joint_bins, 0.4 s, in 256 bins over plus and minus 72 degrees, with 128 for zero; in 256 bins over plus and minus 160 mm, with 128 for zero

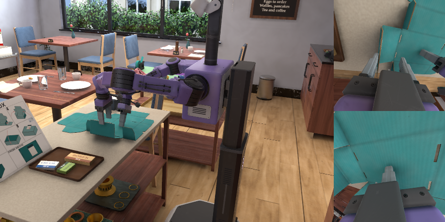R joints 86 20 70 77 -55 -58 62, 542 12 16, -1 41 -91, 3 -91 -41, 0. L joints 110 41 60 94 -49 -82 71, 538 186 118, 1 -8 -100, 3 -100 9, 61. Torso joints 716. Base. Camera -261 1392 722, 33 -87 -36, -93 -37 3

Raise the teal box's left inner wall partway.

128 128 128 128 128 128 128 0 131 115 130 123 135 126 135 164 128 128 128 128
